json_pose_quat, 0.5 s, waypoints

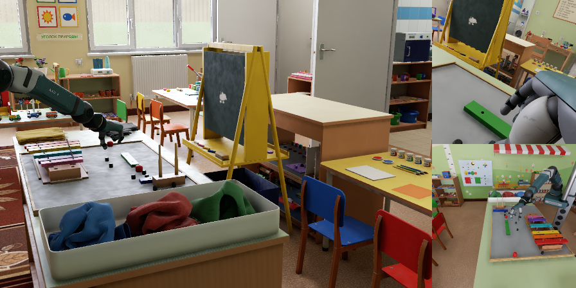R 202 776 92, -23 42 -88, 61 77 20, 28, tips 15 17 124, 15 77 125, 6 44 74. Base. Camera 1041 -797 534, -26 93 -25, 96 26 0
{"arm": {"position": [0.202, 0.776, 0.092], "rotation": [0.180, -0.295, -0.923, -0.167], "gripper": 0.028, "thumb": [0.015, 0.017, 0.124], "index": [0.015, 0.077, 0.125], "middle": [0.006, 0.044, 0.074]}, "base": [0.000, 0.000, 0.000]}

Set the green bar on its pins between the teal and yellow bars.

{"arm": {"position": [0.241, 0.816, 0.084], "rotation": [0.318, -0.433, -0.821, -0.190], "middle": [0.006, 0.044, 0.075]}}
